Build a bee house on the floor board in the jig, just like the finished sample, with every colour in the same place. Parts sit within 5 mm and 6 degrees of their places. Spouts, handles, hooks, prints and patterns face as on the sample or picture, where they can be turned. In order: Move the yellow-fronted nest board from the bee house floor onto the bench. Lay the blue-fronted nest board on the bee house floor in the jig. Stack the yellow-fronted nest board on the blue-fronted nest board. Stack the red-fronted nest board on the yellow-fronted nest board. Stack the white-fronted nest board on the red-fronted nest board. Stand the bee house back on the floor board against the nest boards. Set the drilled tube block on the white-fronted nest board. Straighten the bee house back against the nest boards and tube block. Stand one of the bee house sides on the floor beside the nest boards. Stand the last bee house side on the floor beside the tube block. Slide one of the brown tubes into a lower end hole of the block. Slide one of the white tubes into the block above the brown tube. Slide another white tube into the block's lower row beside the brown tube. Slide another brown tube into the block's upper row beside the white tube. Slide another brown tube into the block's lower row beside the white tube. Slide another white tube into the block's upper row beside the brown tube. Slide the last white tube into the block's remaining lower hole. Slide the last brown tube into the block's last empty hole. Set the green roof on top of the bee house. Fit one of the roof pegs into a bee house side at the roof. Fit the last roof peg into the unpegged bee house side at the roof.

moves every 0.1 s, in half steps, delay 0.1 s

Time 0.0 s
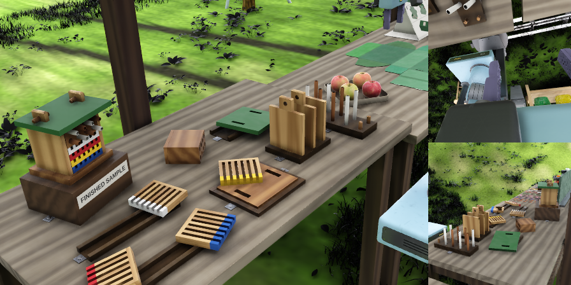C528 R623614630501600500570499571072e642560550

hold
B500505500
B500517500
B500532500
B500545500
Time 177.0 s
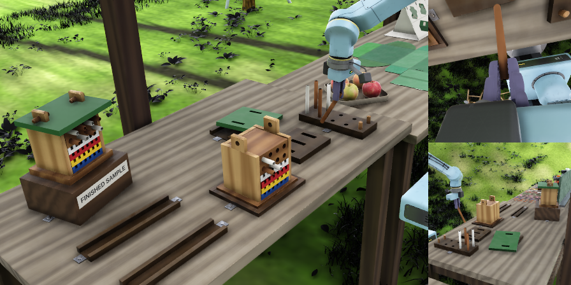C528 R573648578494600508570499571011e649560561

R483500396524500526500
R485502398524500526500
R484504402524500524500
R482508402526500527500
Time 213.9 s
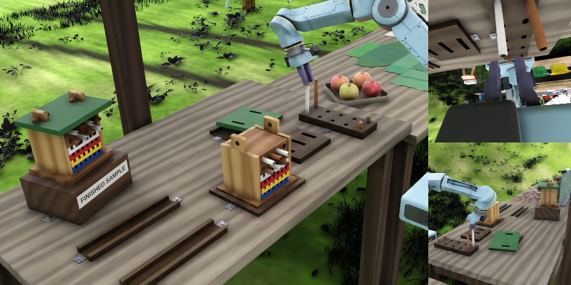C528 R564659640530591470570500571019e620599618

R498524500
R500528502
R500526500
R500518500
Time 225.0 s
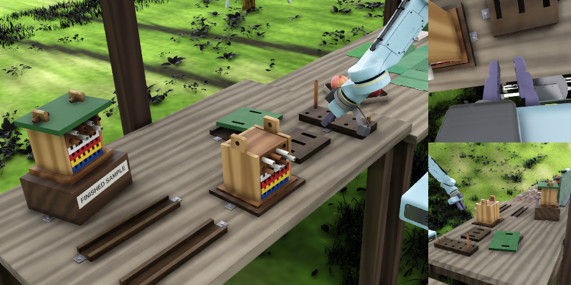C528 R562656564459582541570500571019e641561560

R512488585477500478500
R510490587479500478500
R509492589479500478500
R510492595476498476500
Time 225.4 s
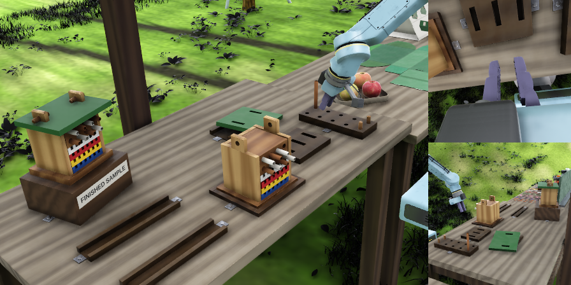C528 R565653586475594525571500571019e647561570

R509494599474498473500
R507496601476500474500
R507498603474500473500
R507500603474498473500
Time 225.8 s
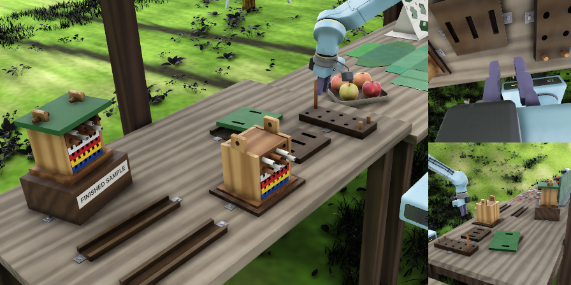C528 R567652605492599508571500571019e644566583

R509502603474498473500
R509506601476500476500
R513508604476500476500
R515512602474498473500
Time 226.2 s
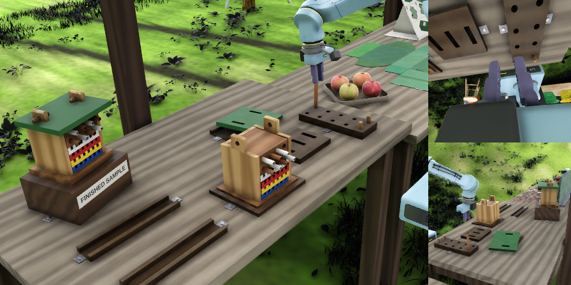C528 R569653628511599488571500571019e637577602

R514514594476498474500
R512520575481500479500
R509524552486500485500
R505522529491500492500
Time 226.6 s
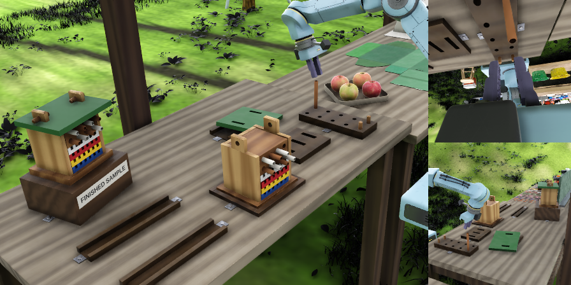C528 R572656646528592473571500571019e627593616

R504516513
R503506505500500498500
hold
R498500500
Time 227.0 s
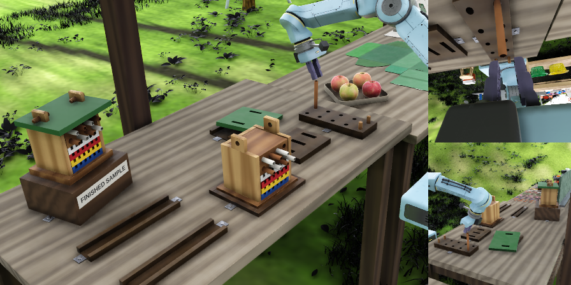C528 R573659649530591470571500571019e624598619

hold
hold
R500504500e505504505
R500510500
R500520500
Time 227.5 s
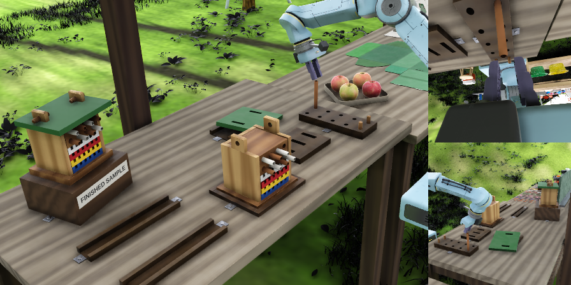C528 R573659649530591470570500571019e624598619

R498524498
R498526498
R500526500502500500500
R500520500
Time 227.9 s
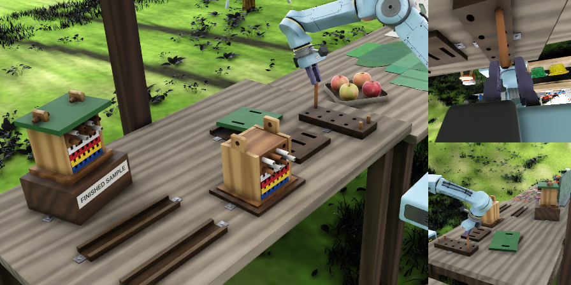C528 R573665649530591470571500571019e624600621

R500510500
hold
hold
R500500500500500500490
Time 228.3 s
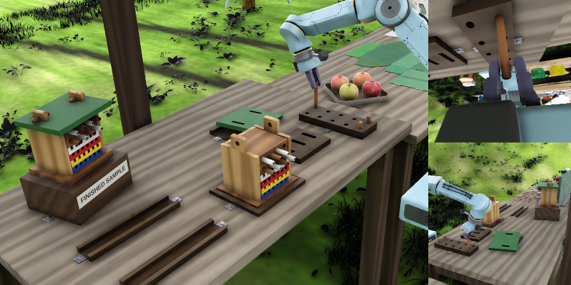C528 R573667649530591471570499571019e624600621

hold
hold
hold
hold
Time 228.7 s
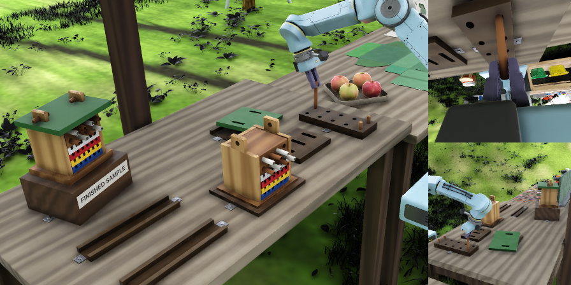C528 R573667649530591471570499571011e624600621

R500500500500500500497
hold
hold
R500494500
R500484500
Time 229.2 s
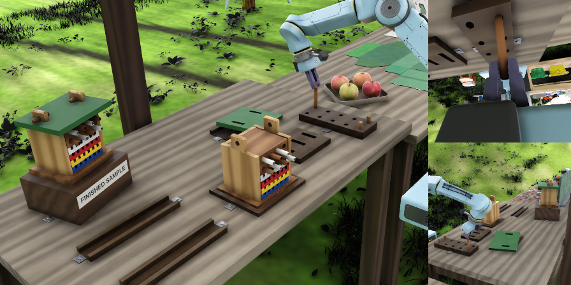C528 R573667649530591471570499571011e624600621

R500464498
R499450494
R498442475505500505500
R496448453510500512500
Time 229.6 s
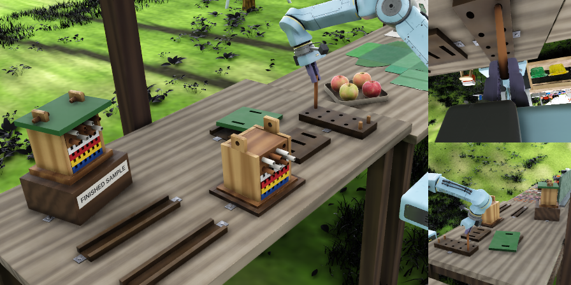C528 R573660648530591471570499571011e624598619

R494462426515500517500e546432455
R490478407519500519500e550428446
R489490397523500522500
R492500395523500522500
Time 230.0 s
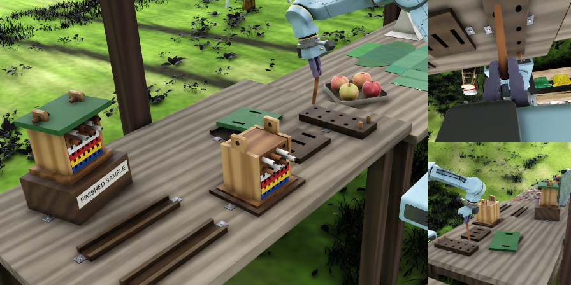C528 R571652634519596482570499571011e633583609

R492506395522500524500
R492508395522500524500
R494510395522500524500
R495512398522500524500
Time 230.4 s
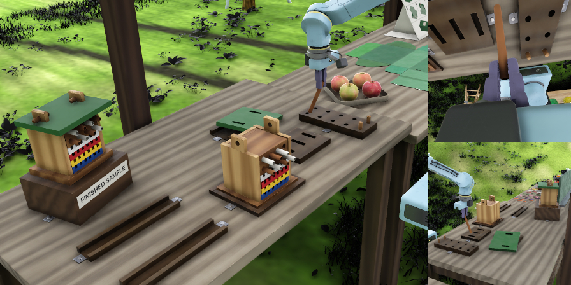C528 R569653608500600501570499571011e642568587

R497510396524500524500
R497508398524500524500
R497508398524500524500
R499506398522500524500
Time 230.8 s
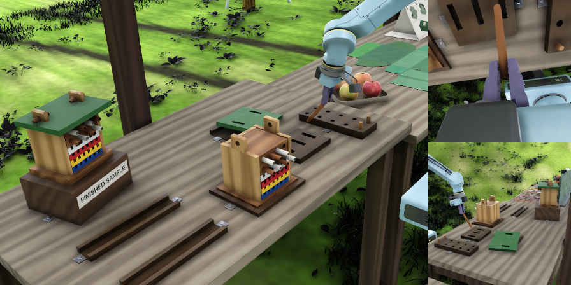C528 R568654588484597517570499571011e646562573

R498504402522502524500
R498504404523502522500
R496504404523500522500
R495502400522500524500
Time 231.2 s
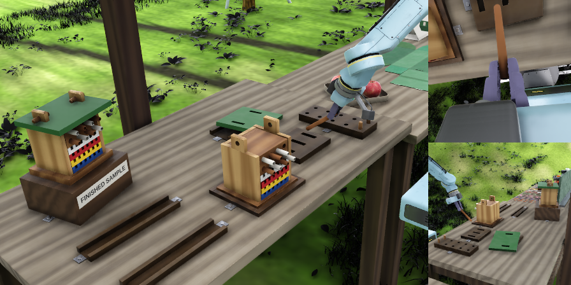C528 R567656563466587535570499571011e647560557

R493502397524500524500e455510480
R489502399524500524500
R485502400524500526500
R483504400524500526500
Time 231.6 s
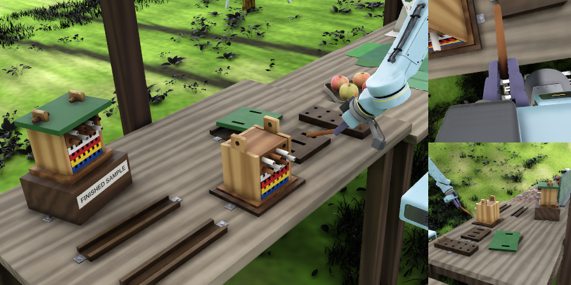C528 R565656544453574548570499571011e638562553

R478508401522500524500
R474512402522500524500
R471512418521500522500
R470512438519500518500
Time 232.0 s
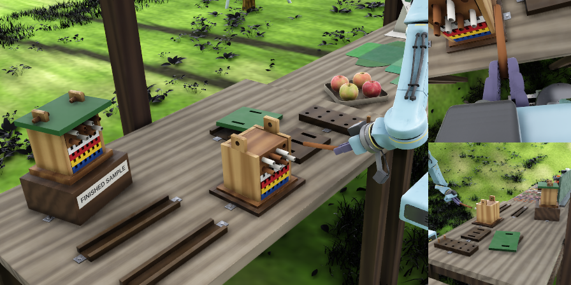C528 R561658521440554559571500571011e620571540

R475508465512500512500
R484504487
R492500501502500502500
R496500501
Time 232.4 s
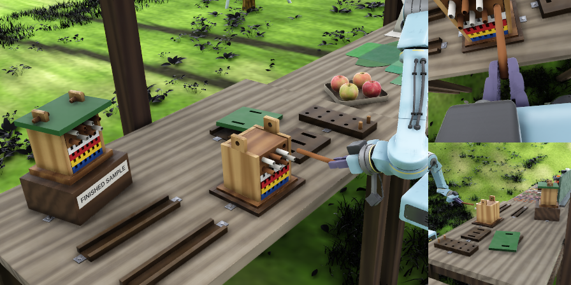C528 R556660512436543564571500571011e612577530

hold
hold
R497500504
R493500507500498500500
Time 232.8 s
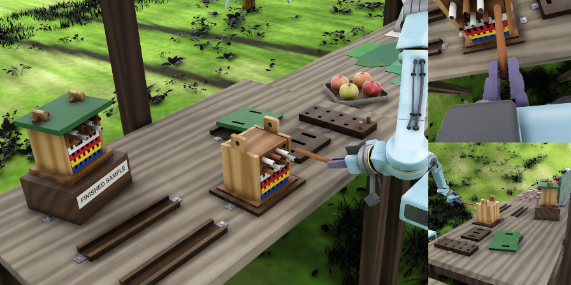C528 R555660512436542564571500571011e612577529

R486500512
R481502515
R479502519
R479500519
